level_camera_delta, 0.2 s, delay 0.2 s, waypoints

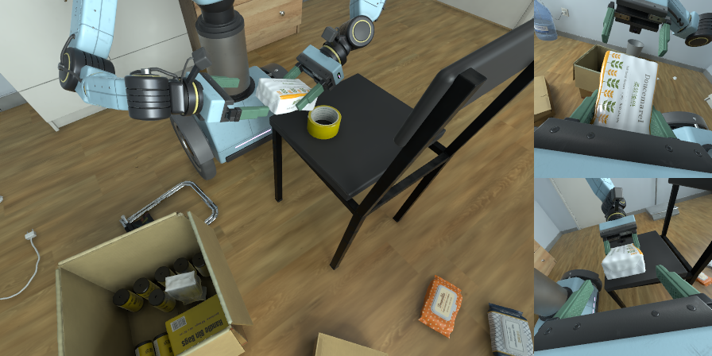R -60 377 490, 75 42 51, 56 1 -83, 110. L 38 429 553, -75 43 -51, -56 0 83, 73. Camera 1059, -4 81 58, 100 5 0

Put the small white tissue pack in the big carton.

R508506505500501500500 L500500500500499500498
